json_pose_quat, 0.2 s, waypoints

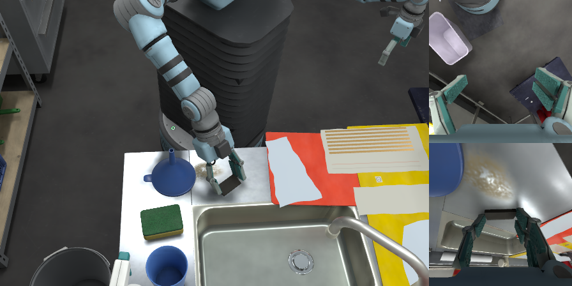R 452 -500 815, 46 -3 -89, 16 99 5, 59. L 551 212 818, 0 0 -100, 0 100 0, 120. Camera 734 -935 1714, -35 46 -82, 76 65 4
{"right": {"position": [0.452, -0.500, 0.815], "rotation": [0.236, 0.083, 0.968, 0.005], "gripper": 0.059}, "left": {"position": [0.551, 0.212, 0.818], "rotation": [0.001, 0.000, 1.000, -0.001], "gripper": 0.120}}

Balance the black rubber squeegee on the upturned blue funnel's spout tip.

{"right": {"position": [0.453, -0.501, 0.823], "rotation": [0.235, 0.083, 0.969, 0.004], "gripper": 0.055}, "left": {"rotation": [0.000, 0.000, 1.000, 0.000]}}
